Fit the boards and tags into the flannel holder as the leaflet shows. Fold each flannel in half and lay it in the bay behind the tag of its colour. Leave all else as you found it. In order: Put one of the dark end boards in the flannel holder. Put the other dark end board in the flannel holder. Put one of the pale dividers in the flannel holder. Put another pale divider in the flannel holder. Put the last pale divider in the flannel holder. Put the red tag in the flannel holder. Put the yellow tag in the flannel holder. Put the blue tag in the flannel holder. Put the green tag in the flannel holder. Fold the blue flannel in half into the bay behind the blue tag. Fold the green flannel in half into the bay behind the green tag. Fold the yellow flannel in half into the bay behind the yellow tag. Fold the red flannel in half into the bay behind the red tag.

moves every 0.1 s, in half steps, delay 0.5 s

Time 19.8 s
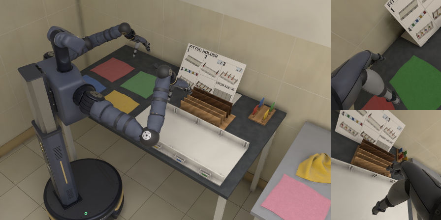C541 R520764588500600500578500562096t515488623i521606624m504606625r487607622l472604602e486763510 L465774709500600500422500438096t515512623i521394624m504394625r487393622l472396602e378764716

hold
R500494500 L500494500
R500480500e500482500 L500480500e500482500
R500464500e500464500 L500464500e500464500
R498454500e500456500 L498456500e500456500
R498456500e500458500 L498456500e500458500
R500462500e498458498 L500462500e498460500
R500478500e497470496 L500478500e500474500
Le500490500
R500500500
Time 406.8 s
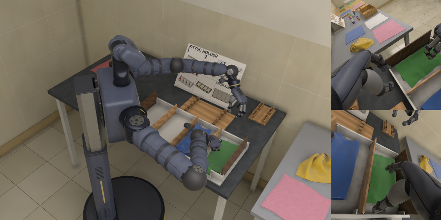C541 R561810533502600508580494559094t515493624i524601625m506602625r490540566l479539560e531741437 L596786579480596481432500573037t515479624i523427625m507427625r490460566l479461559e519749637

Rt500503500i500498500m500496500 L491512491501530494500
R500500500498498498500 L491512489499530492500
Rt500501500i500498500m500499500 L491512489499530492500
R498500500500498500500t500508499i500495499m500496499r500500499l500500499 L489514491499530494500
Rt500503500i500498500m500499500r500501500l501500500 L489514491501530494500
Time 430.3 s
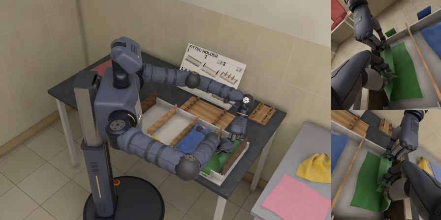C541 R575810529501600506577496564001t515541622i523557625m506556625r490543556l478542551e525733442 L593810553495600498539504592001t516460623i523442625m506444625r490457556l478458551e541758614

R487510504 L493510511504500497500
R490508503498500504500 L495510509504500499500
R492508501 L497508508504500499500
R496506500498500502500 L499504506
R496502498
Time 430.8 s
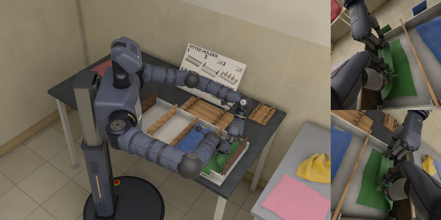C541 R572814530496600501577502564001t515541622i523557625m506557625r490543556l478542551e527734445 L591814555498600503539498592001t516459623i524442625m506444625r490457556l478458551e540759617

hold
Lm500508496
hold
R498502498t501507497i499495498m499494497r500499502l500499501 L501500504t500492497i499506498m500505497r500500502l501501501
R500500500t500497500i500501500m500501499r500499504l501498505 L500498504t499502500i500501499m500498499r500501504l501502505
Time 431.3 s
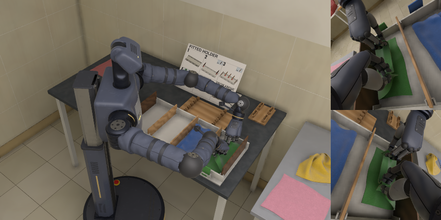C541 R570816531494600500576505564001t515541622i523557625m507557625r490543556l478542551e528734447 L590816556499600506539495592002t516459623i524441625m506444625r490457556l478458551e539760619

R498498500t500490502i501505501m500505500r500497507 Lt499509501i500496500m500494500r500502508l500501505
Rt500489502m500505500r500498507l500499503 L501496504500500500500t499510502m500494501l500501504
R496494498502502498500t500489501i500507500m500507500l500500502 L502494502498500502500t499511502i500493501m500492501r500501505
R497494496t500495501i500504500m500504500l500500502 L502494502t500506501i500496501m500495501l500500502
R497494496500500498500t500495500i500505500m500505500r500500502 L503494504498500502500t500506500i500495500m500495500l500500502
R497494496500500498500t500496500i500504500l500500502 L503494506t500502500i500498500m500498500
R497494496502500498500t500496500i500504500m500504500 L503496504498500500500t500504500i500497500m500497500
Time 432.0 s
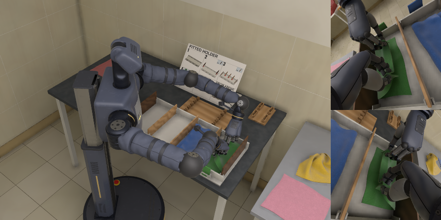C541 R570816531494600499576505564011t515535623i524561625m506561625r490540562l479540555e528734447 L589816557499600506539495592010t515464623i524439625m506440625r490459562l478460556e539760620

R497496496502500498500 L501496504498500500500
R496498498l501500501 Li500498500l501500501
L500498500
hold
hold
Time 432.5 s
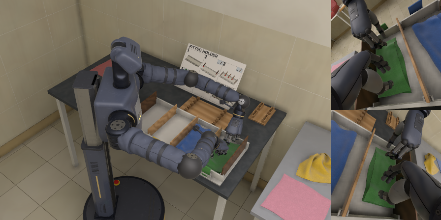C541 R569814530496600501577503564028t515525624i524568625m506568625r490540566l478539558e526734444 L590814558498600504539497592027t515474625i524432626m506432625r490460566l478460559e539759620

R500492500t500496500i500504500m500504500 L500488500t500503500i500497500m500497500
R500486500t500492500i500508500m500508500 L500476500t500508500i500492500m500492500
R500478500 L500462500
R500472500 L498454502500498500500
R500468500 L496456503498492500500e499478524
R498466500 L493468507498484500500
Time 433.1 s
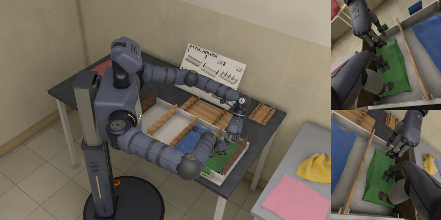C541 R569814530496600502577502564032t515524624i524570625m506570625r490540566l479539559e526734444 L591814558498600503539498592031t515476625i524430626m506430626r490460566l479461560e539759620

R496466500500504498500 L489478509498478500500
R492470499500510498500 L487486510498476500500
R490478497500514498500 L487488510498474500500
R488484497500516498500 L487488510498474500500
R488486497498518498500 L487490510498474500500
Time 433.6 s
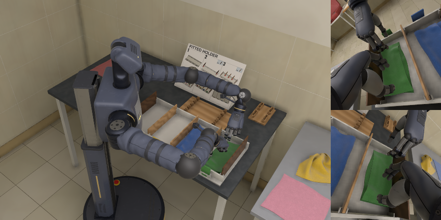C541 R569807530496600502577502564047t515516624i524578625m506578625r490540566l479539559e524729443 L590803559498600503535498594047t515484625i524422626m506422626r490460566l479460560e539754625

R488486497498518498500 L487490510498474498500
R486486498500518498500e500486504 L487488510498472498500
R486486498500518498500e500488502 L487488510498472500500e479488540
R488486497498516498500 L487488510498474500500
R488488497498516498500 L487488510498474498500
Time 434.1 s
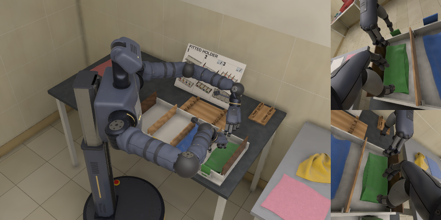C541 R566800529498600502584500554047t515516624i524578625m506578625r490540566l479539559e523727441 L587799562498600501511500599047t515484625i524422626m506422626r490460566l479460560e534754638

R488488499500516498500 L487490508498474498500
R490488499500514498500 L487490510498476500500
R492490499498510498500 L489492509498480500500
R494494499498508498500 L491492505498484500500
R496496500500506500500 L493494505498488500500
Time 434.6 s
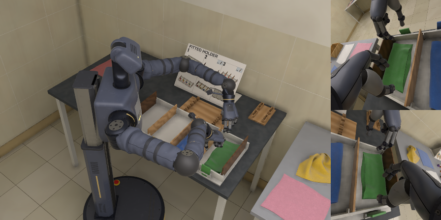C541 R563796528501600501592498539047t515516624i524578625m506578625r490540566l479539559e523725442 L583796564500600499485501599047t515484625i524422626m506422626r490460566l479460560e529752648

R496496498500504500500 L496496503500490500500
R496498498500502500500
hold
R500500500
hold
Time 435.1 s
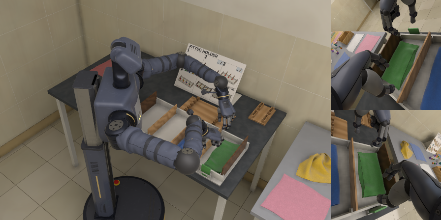C541 R561794528503600501596497529047t515516624i524578625m506578625r490540566l479539559e523724443 L580793566501600497466503594047t515484625i524422626m506422626r490460566l479460560e525751654

hold
B498500504
R500500500 L500500500 B496500511
B493500519
B489500526
L498498504 B486500534
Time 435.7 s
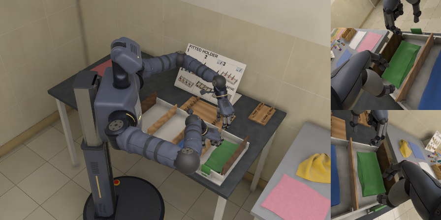C541 R561793528503600501596497527047t515516624i524578625m506578625r490540566l479539559e523724443 L580793567501600497463503593047t515484625i524422626m506422626r490460566l479460560e524750654

R498498502 B483499541
B481499548
L498500502 B478499552
R498500502 B476499558
B474498564
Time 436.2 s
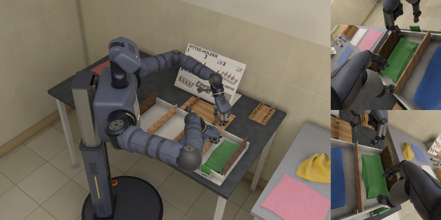C541 R558793535503600501594497534047t515516624i524578625m506578625r490540566l479539559e527724449 L574793576501600497457503590047t515484625i524422626m506422626r490460566l479460560e511750660

B472498569
L498498502 B470498571
B469498574
B468498577
R500498500 B467498579
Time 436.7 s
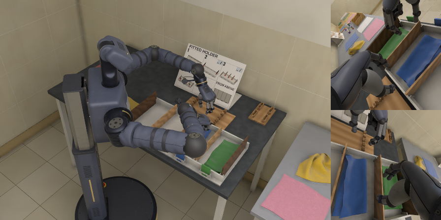C541 R546793559502600502585497552047t515516624i524578625m506578625r490540566l479539559e533724469 L554793602501600498440503580047t515484625i524422626m506422626r490460566l479460560e472750672

B466497581
B466497582
L498500500 B467497580
B467497578
B468497576
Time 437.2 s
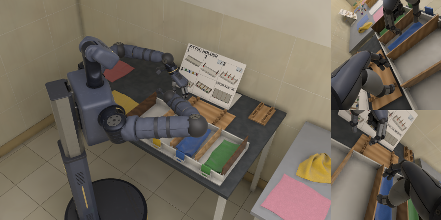C541 R521793586502600502567497574047t515516624i524578625m506578625r490540566l479539559e534724497 L516793630502600498419503559047t515484625i524422626m506422626r490460566l479460560e417750673

B469498574
R500500498 B470498571
B472498568
B474498564
L502500500 B475498559
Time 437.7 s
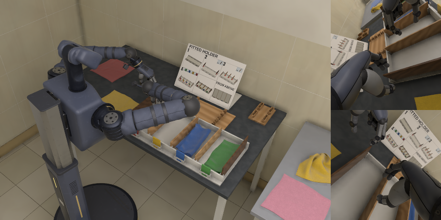C541 R489793606501600503543497590047t515516624i524578625m506578625r490540566l479539559e528724521 L472793646503600499406503534047t515484625i524422626m506422626r490460566l479460560e370750662

B478498553
R502500498 B481499546
L504500500 B483499540
B486499534
B489499528
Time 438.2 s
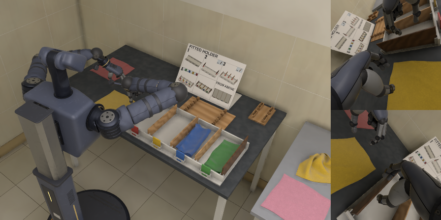C541 R455793614501600503517497598047t515516624i524578625m506578625r490540566l479539559e516724544 L428793649503600499400503507047t515484625i524422626m506422626r490460566l479460560e325750636

R502500500 L502500500 B492499520
B495499513
L504500500
hold
hold
